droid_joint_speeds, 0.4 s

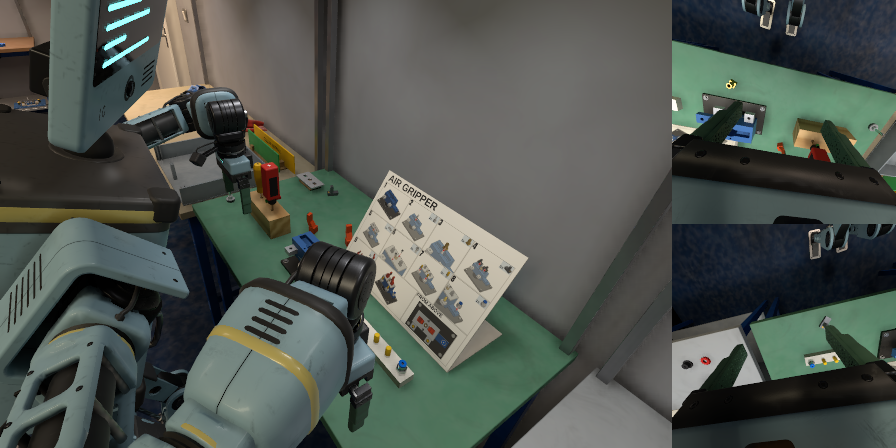R joints 64 110 -31 133 -70 90 -150, 277 -439 1084, 0 0 -100, 0 100 0, 110. L joints 111 34 -72 126 102 -104 94, 348 114 1079, 0 0 -100, 0 100 0, 110. Torso joints 454. Base. Camera 109 -680 1578, 46 67 -58, 84 -54 3

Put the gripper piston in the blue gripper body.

[-0.01, -0.01, -0.01, 0.00, -0.01, 0.00, 0.00, 0.00, 0.14, 0.14, -0.11, 0.00, 0.08, 0.09, -0.12, 0.11, 0.003, 0.000, 0.000, 0.000]
